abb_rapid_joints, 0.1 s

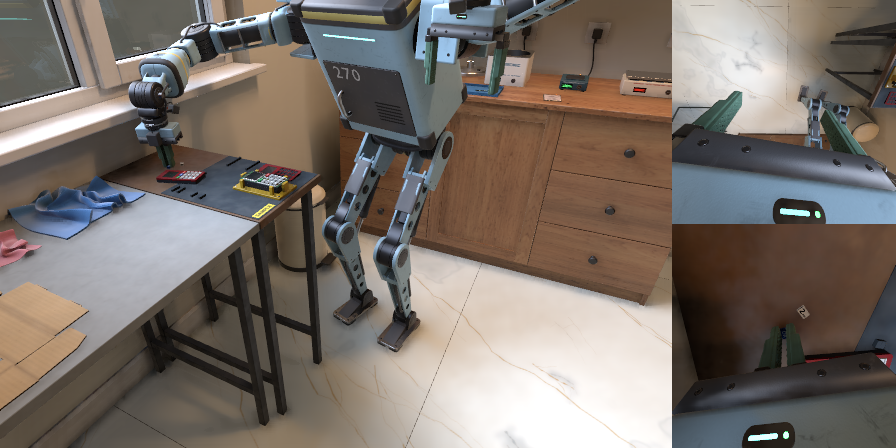R joints 105 58 -93 86 -97 81 -4, 516 -411 776, -10 -6 -99, -55 83 0, 8. L joints 32 117 13 117 122 -92 30, 366 415 1093, 0 0 -100, 0 -100 0, 110. Torso joints 386. Base. Camera 1106 766 1288, -64 -56 -52, -65 76 -3
T_ROB_R: MoveAbsJ [104.9,57.7,-93.4,86.2,-96.9,81.5,-3.8], vmax, fine, tool0;
T_ROB_R: g_MoveTo 8.4;
T_ROB_L: MoveAbsJ [32.2,117.2,13.2,116.9,121.8,-91.8,29.7], vmax, fine, tool0;
T_ROB_L: g_MoveTo 110.0;
Set_torso [385.7];
Set_base [0.0,0.0,0.0];

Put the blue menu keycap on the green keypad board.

T_ROB_R: MoveAbsJ [105.5,58.0,-93.2,87.2,-96.8,82.3,-3.8], vmax, fine, tool0;
T_ROB_R: g_MoveTo 4.4;
T_ROB_L: MoveAbsJ [32.3,117.2,13.2,116.9,121.8,-91.8,29.7], vmax, fine, tool0;
Set_base [-0.1,0.0,0.0];
